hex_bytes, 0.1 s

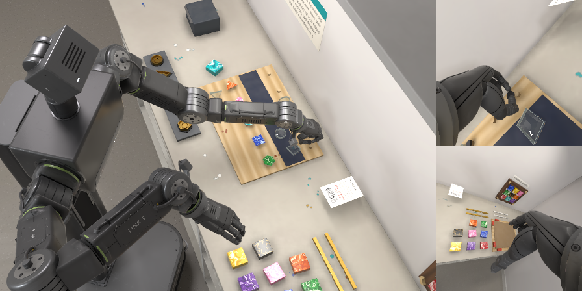R -15 1082 453, 0 100 0, 97 0 -24, 81, tips 13 -10 103, 18 89 104, 3 90 105, -11 90 102, -24 88 86. L 290 1491 928, 0 100 0, -98 0 -19, 6, tips 15 -25 90, 15 -51 92, 5 -37 56, -8 -34 50, -18 -34 45. Base. Camera 1531, -1 85 52, 100 2 0

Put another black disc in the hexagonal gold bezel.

8008008008008008000008008008008008008008008008008008008008008008007989177EE8027FB847FFF800800800800800800800800800800800800800800800800800800
